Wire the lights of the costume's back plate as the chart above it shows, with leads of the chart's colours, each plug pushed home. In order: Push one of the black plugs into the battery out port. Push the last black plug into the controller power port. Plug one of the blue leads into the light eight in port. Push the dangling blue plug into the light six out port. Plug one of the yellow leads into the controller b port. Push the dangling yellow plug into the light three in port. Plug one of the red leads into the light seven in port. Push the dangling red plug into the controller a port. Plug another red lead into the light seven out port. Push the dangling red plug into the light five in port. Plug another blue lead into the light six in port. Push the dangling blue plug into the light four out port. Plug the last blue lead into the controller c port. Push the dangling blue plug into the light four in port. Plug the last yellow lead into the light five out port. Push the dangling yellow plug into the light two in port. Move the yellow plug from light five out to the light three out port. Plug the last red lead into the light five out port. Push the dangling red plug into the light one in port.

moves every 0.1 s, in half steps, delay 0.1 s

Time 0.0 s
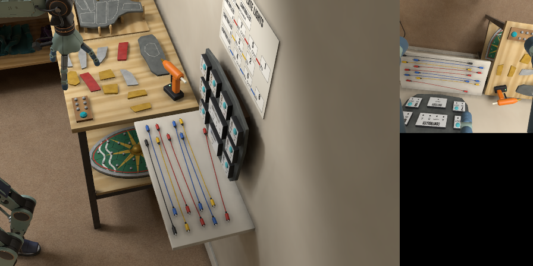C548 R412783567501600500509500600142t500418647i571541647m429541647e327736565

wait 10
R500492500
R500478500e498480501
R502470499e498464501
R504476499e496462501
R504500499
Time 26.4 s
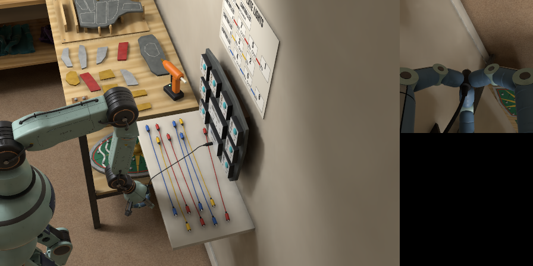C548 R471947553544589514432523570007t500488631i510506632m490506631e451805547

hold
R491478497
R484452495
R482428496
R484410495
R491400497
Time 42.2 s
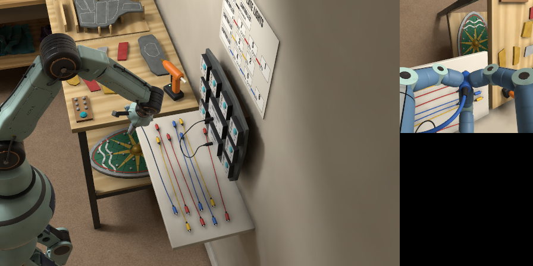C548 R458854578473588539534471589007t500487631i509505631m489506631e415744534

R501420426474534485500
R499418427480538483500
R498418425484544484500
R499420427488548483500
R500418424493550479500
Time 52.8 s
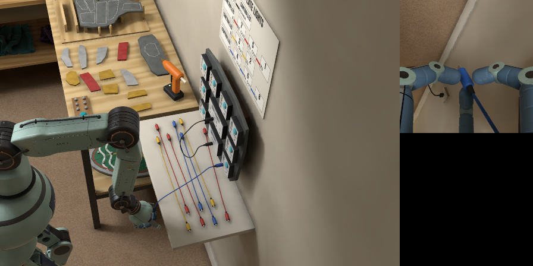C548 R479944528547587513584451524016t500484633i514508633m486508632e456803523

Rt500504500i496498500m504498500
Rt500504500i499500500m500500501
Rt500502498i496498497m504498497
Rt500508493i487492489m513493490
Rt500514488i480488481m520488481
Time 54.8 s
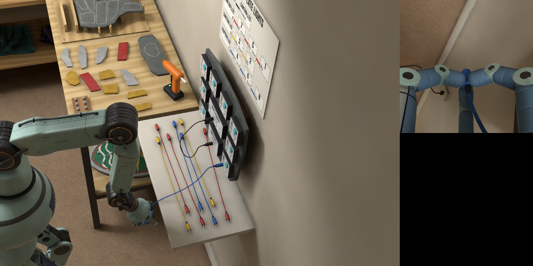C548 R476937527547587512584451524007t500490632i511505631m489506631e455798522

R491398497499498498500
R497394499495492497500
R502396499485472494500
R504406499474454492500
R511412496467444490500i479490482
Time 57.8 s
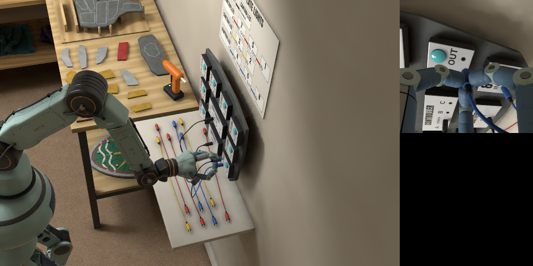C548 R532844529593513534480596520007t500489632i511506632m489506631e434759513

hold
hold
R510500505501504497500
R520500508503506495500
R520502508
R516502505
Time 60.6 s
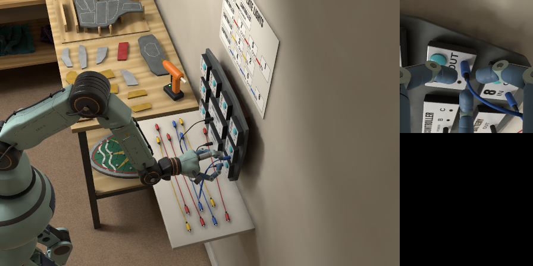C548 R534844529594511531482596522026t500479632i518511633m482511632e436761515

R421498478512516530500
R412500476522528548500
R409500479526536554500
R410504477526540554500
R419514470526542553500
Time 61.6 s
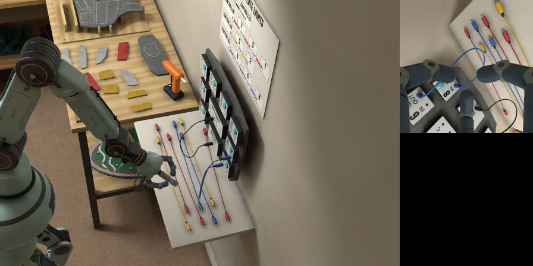C548 R494856511566575496456542579028t500478632i519511633m481511632e405737518

R491558448523552545500
R497558446521554544500
R499560446521556544500
R500562449520554542500
R503568453519554540500
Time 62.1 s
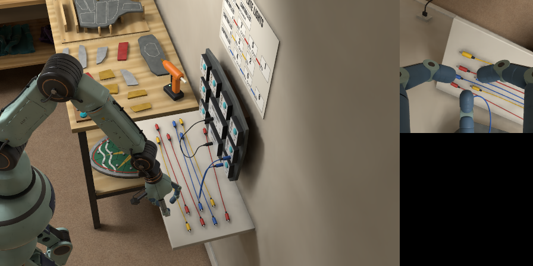C548 R492872497526596492492510599028t500478632i519511633m481511632e419745513

R507576458520550535500
R515588470514534525500
R523594482506516513500
R528584497501506504500
R532564506
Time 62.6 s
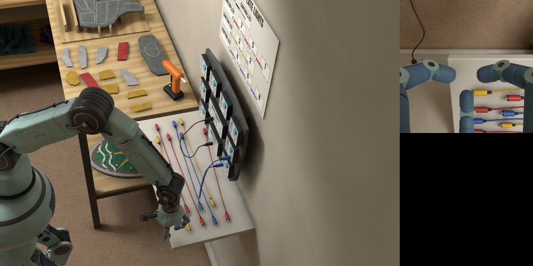C548 R495895489500600501522499597028t500478632i519511633m481511632e438766504

R531544511
R527528512
R515512508
R505504503
hold
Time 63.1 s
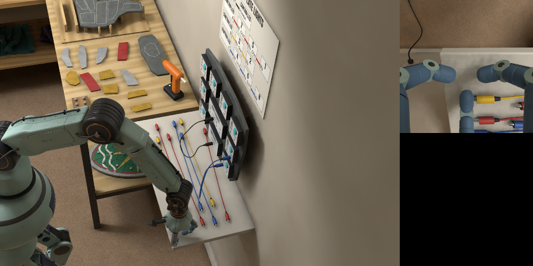C548 R501904491501600500523500597028t500478632i519511633m481511632e445776504

hold
R514498516500498500500
R527500537501496502500
R535504548
R533510544498496501500
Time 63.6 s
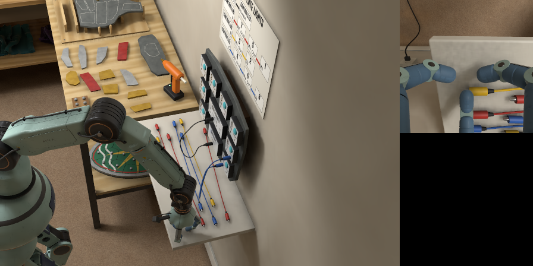C548 R505904497500600501521499598028t500478632i519511633m481511632e447778506

R521520527
R508526512
R501518502
R500506500
hold
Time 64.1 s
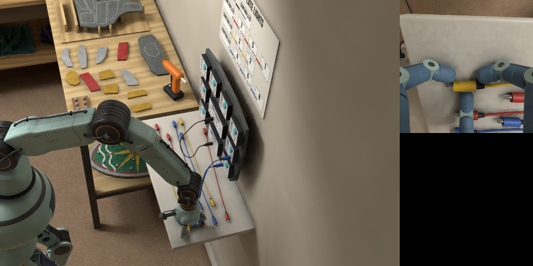C548 R509908502500600500519500598028t500478632i519511633m481511632e450784510

Rt500506500i496497500m504497500
hold
Ri496497500
Rt500504500i496498500m504498500
Ri496498500m500500501
Rt500498500i496498500
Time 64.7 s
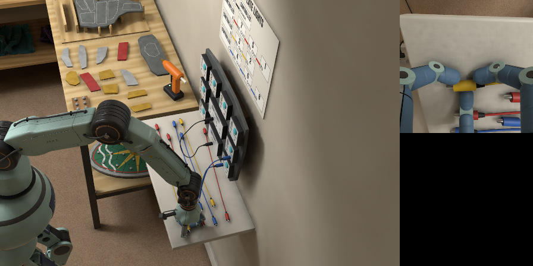C548 R509908502500600500519500598018t500484632i515508633m485509632e450784510

Rt500500499i498499498m502498498
Rt500502498i496498497m505497497
hold
hold
R476496491500502500500i496499498m505498497
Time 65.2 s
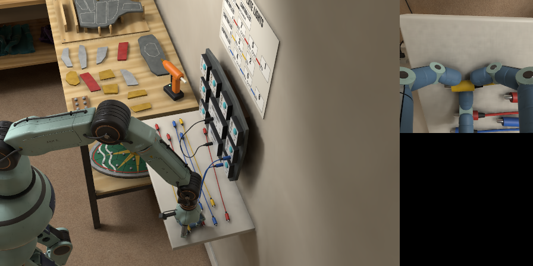C548 R509908502500600500519500598014t500485631i513506632m485508632e450784510

R453492484
R441492481500504500500
R439498480
R450502483500502500500
R467506488500502500500i497500499m504498499
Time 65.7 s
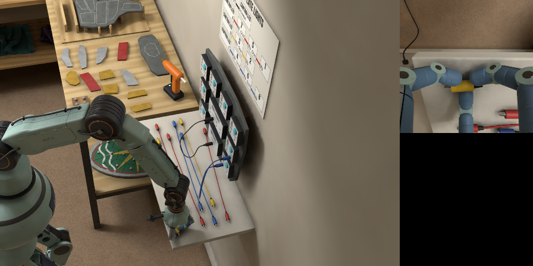C548 R497907498501600500522500598014t500485631i512506632m485508632e446776508

R484506495493502498500t500501500i499500500m501499500
R493502498484500497500t500499500i501501500m499501500
R498500501474500492500t500497500i503501500m498501499
R499500503465500488500m498501499
R499500504461500485500
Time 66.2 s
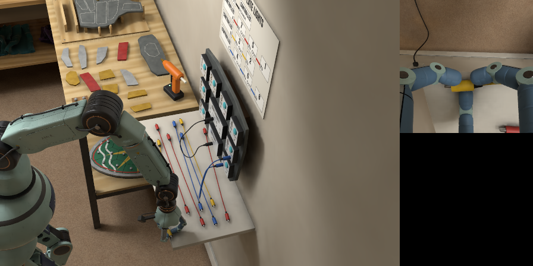C548 R493908495504599489523510597016t500484631i514507632m484509633e444773510

R501500504459502484500t500499500i502502500m500501500
R501502502459502484500t500499501
R501502502456500483500t500499501
R501502502451502480500t500499501i501501501m500500501
R503502501439504476500
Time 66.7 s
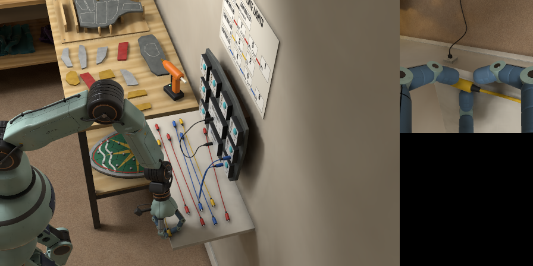C548 R493908495517587454527540587021t500482632i516509632m483509632e446775523

R503502501437504474500
R503502501444502478500
R500502500461502485500t500505500i495498500m504498500
R500500500480502492500
Rt500505500i495498500m505498500
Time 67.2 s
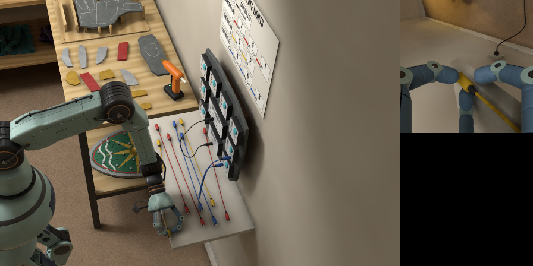C548 R494908494529552420541569560021t500482633i516509633m484509633e450792539

R497500499498500501500t500504500i495498500m505498500
Rt500499500i495497499m505498500
Rt500500499i498499499m501499499
Rt500502498i496498497m504498497
Rt500504498i495499496m505498496
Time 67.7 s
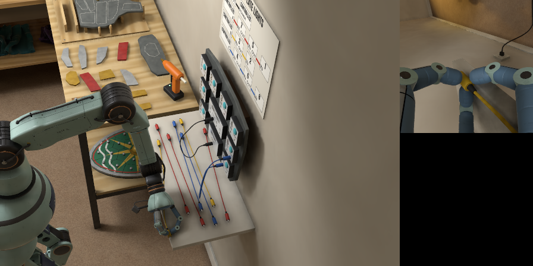C548 R493907494530550419541570558012t500485633i512506634m488507634e451794540

hold
hold
R501476504t500507495i491496493m510494492
R499448511501502497500t500513491i484491486m517490485
R490424522506510492500t500515489i480489481m521488480
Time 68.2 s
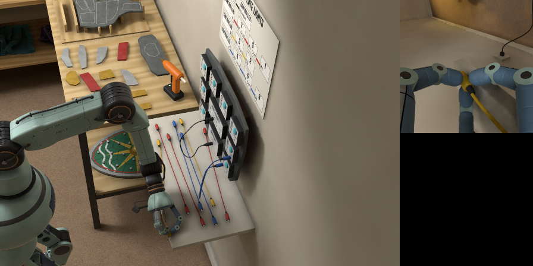C548 R494905495530550418541570558009t500488631i511505632m488506632e450792540

R480412530512522485500i480490483
R475408533520538479500
R475410533525550473500
R476422531529554472500
R478428530532558470500
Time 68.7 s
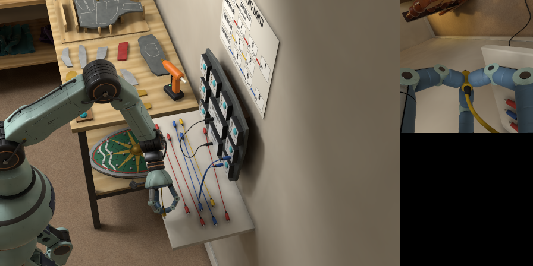C548 R488883502518558420566553553007t500489631i510505631m489506632e439770540

R478430528534558470500
R478430528534558470500t500515488i479489481m522488480
R476430529535558472500
R476426529537558471500
R474426530537556471500
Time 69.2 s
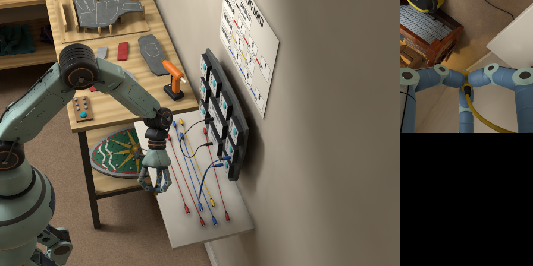C548 R481864511499579438596517520007t500489631i510505631m489506632e425752534

R473422532539558470500
R471420533539556470500
R470418535538556469500
R468416536536554469500
R464410539538554469500
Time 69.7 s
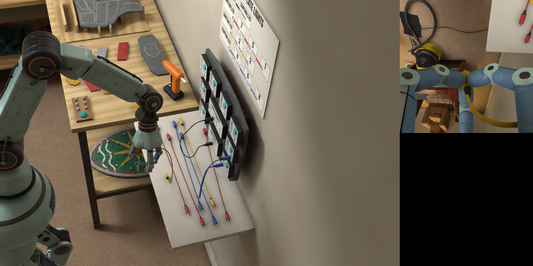C548 R473844520500595470595491471007t500489631i510505631m489506632e402736525

R463408540537552467500
R463408542537550467500
R462408544537546467500
R461408547535542465500
R458420552534536470500
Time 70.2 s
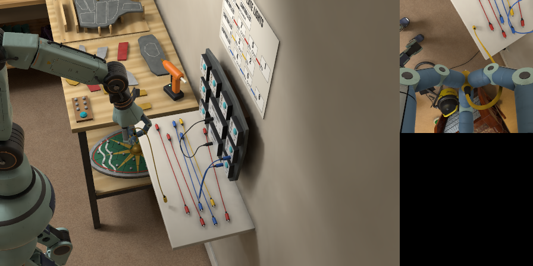C548 R463819532524597499566483427007t500489631i510505631m489506632e368728519

R457442556536532474500
R473506547530536484500
R497570530528540495500
R521600518529542493500
R536604513533546485500
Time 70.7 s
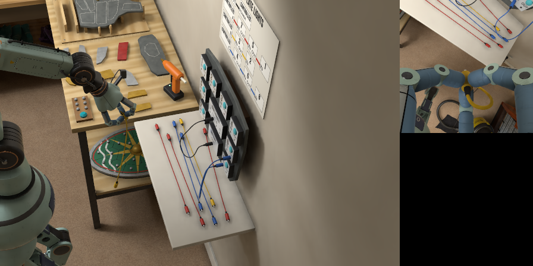C548 R456814544545588513534497406007t500489631i510505631m489506632e351728513

R549590515536544482500
R568580520538542481500
R583564523541538478500
R593554526546538472500
R594540528548534467500
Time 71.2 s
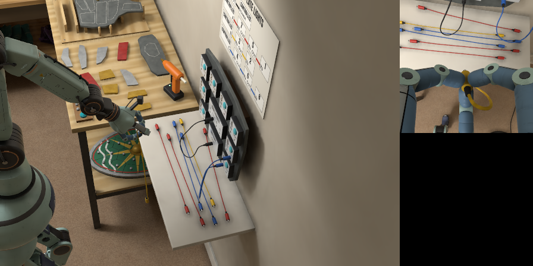C548 R472837550564574520496529404007t500489631i510505631m489506632e375728520

R593532526549534463500
R593526526551532458500
R592522524549528457500
R595516526544524454500
R595510528536520455500
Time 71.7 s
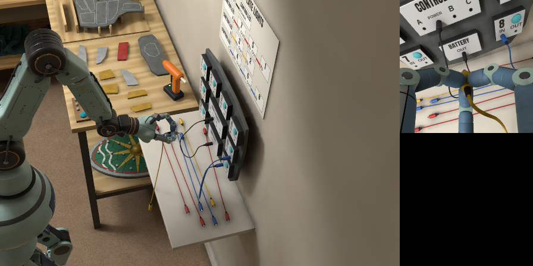C548 R498844558590538523487572432007t500489631i510505631m489506632e410741532

R588508526526512464500
R578504519515506474500
R561502514508504485500
R544502511502502493500
R523500507
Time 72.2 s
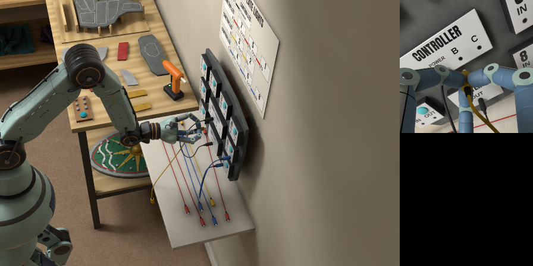C548 R520844564598508518503586450007t500490631i510505631m489506632e430759541

R509500501499500498500
hold
hold
hold
R508500506499496503500
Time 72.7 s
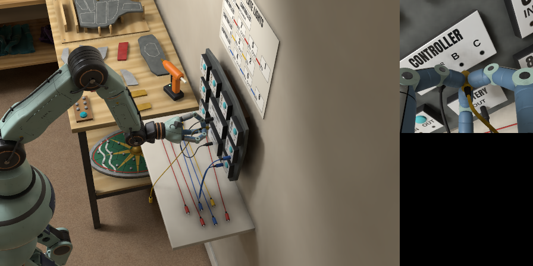C548 R523844564598506518504586450007t500489631i510505631m489506632e431761542

R518500509499492504500
R519500506
R516500505
R516500505
R516500505
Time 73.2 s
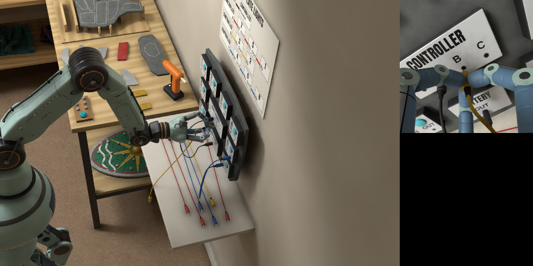C548 R527844566597508522504586450007t500489631i510505631m488506632e432761541

R516502505
R521502506
R523502507t500514490i479488481m523488479
R523500507
R519502506
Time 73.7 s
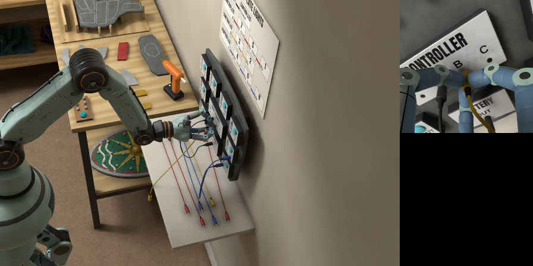C548 R530844567597508522504586450007t500489631i510506631m489506632e433762541

R516502505
hold
hold
R509502503t500508495i488493492m513493491
R504502501t500501500i499500500m501500500
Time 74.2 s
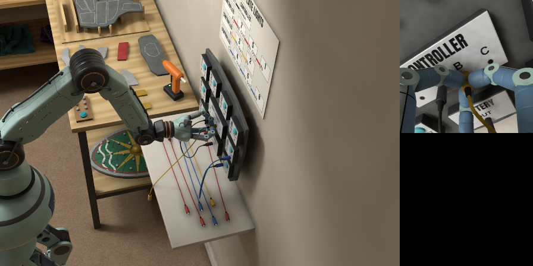C548 R530844567597508522504586450007t500489631i510506631m489506632e433762541

R501502502t500498500i501501500m499501500
R498502501t500496500i503502500m497502500
R495500497t500492501i506504500m494503500
R488500496t500492501i507504501m494504500
R477500493t500495501i505503501m496502500
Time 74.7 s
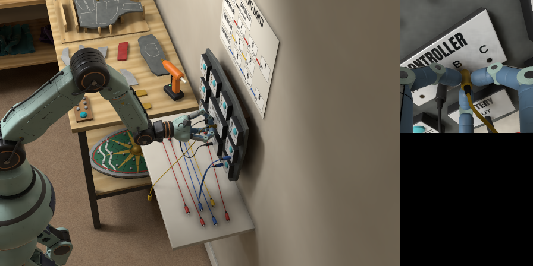C548 R529844567597508522504586450017t500483631i514508631m485508632e433762541

R463500491498498501500t500495501i505503501m496503500
R447500486495498504500t500495501i504502501m497502501
R432498480489498510500m497502500
R425498478467494521500t500498500i502501500
R425498476449486530500
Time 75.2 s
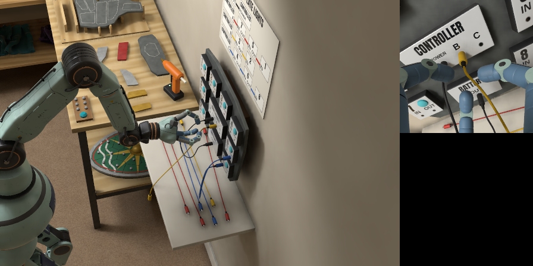C548 R515845563596515522500582443032t500476633i521512633m479512633e428756539

R425498476439480533500
R430500479439476531500
R432504480436470529500
R434510480439466524500
R436522479440462522500
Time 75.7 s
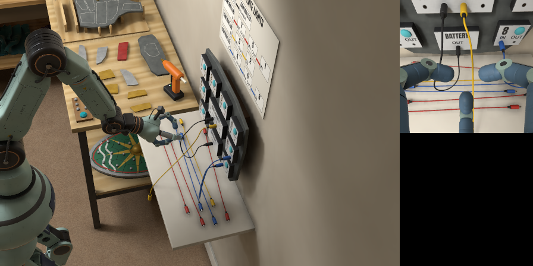C548 R496846557583552522501538407033t500476632i521512633m479512632e406739531

R440536478440458517500
R449550479443454512500
R455562479444452508500
R463570483446450507500
R467572483449448506500
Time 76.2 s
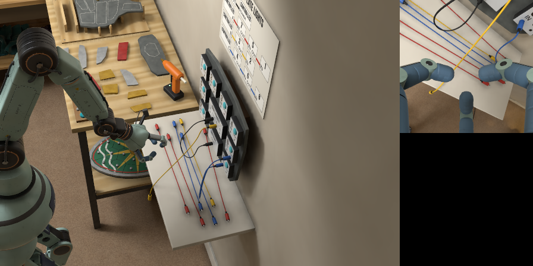C548 R481859551567571519539487409033t500476632i521512633m479512632e402736528

R472576484451446506500
R476578485453444503500
R478580484454444502500
R478580484456442502500
R479580486458440499500
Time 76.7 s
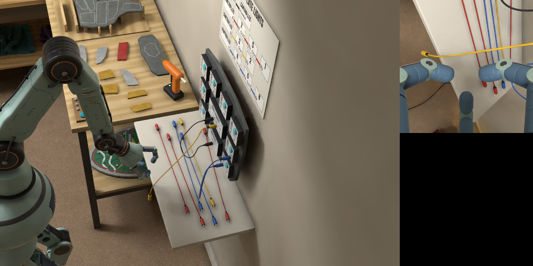C548 R473881546556581516577456454033t500476632i521512633m479512632e417745531

R479580486461440496500
R479584488462442494500
R482588489465444490500
R487582494477460495500
R492576496487476498500
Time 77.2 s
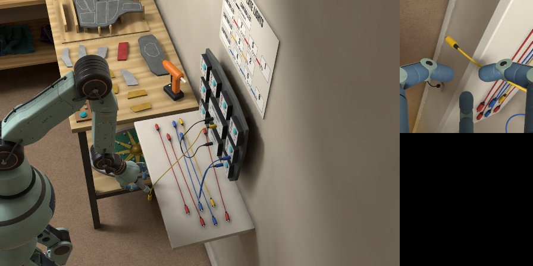C548 R468904543552584515582446516033t500476632i521512633m479512632e435763535

R502560499494490500500
R505542503
R505520503
R500506500
R500500500
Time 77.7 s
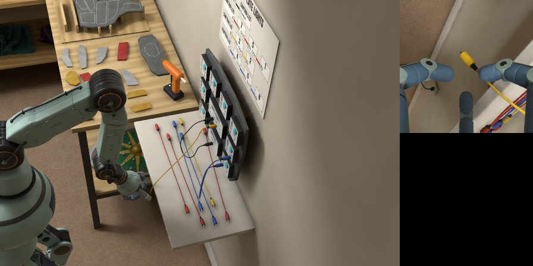C548 R469916543551584515581446524033t500476632i521512633m479512632e445777536

hold
R503502501
R508514506500504494500
R515526512499506485500
R519532513499508484500
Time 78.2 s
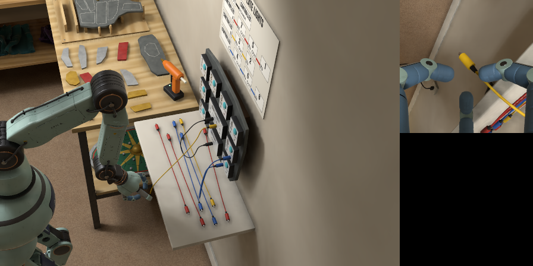C548 R470918544554583514579444523033t500476632i521512633m479512632e445779537

R520532510499508485500
R519528506499504490500
R516520503
R507512502
hold
